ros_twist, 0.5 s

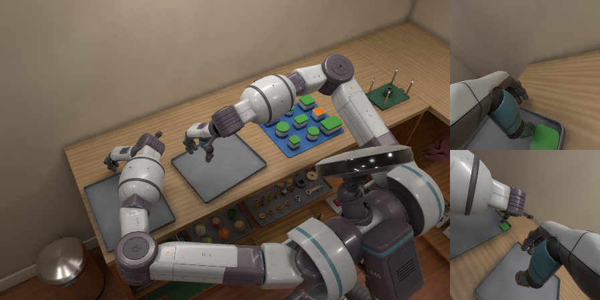R 653 241 191, 0 0 -100, 96 29 0, 53, tips 21 21 153, 34 95 155, 9 95 154. L 872 485 37, 13 13 -98, -71 -68 -18, 58, tips 21 -19 153, 34 -98 155, 9 -97 154. Base. Camera -148 640 1248, 55 -35 -76, -55 -84 -1

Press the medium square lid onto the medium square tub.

right_twist: {linear: {x: 0.000, y: 0.000, z: 0.000}, angular: {x: 0.00, y: 0.00, z: 0.00}}
right_gripper: {position: 0.054}
right_thumb: {thumb_x: 0.000, thumb_y: 0.000, thumb_z: 0.000}
right_index: {index_x: 0.000, index_y: 0.000, index_z: 0.000}
right_middle: {middle_x: 0.000, middle_y: 0.000, middle_z: 0.000}
left_twist: {linear: {x: -0.020, y: -0.004, z: 0.001}, angular: {x: 0.00, y: 0.00, z: 0.00}}
left_gripper: {position: 0.059}
left_thumb: {thumb_x: 0.000, thumb_y: 0.000, thumb_z: 0.000}
left_index: {index_x: 0.000, index_y: 0.000, index_z: 0.000}
left_middle: {middle_x: 0.000, middle_y: 0.000, middle_z: 0.000}
cmd_vel: {linear: {x: 0.000, y: 0.000}, angular: {z: 0.000}}
